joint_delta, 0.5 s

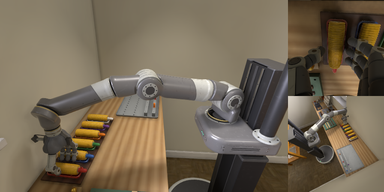R joints -16 71 -6 37 -19 86 81, 801 185 67, 0 0 -100, -7 -100 0, 55, tips 0 -41 176, 30 38 178, 0 38 178, -30 38 178. Torso joints 810. Base. Camera 413 692 660, 4 -90 -43, -100 -4 1

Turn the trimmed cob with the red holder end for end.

R500513501499506483507487t500506500i500494500m500495500r500495500 B500500500
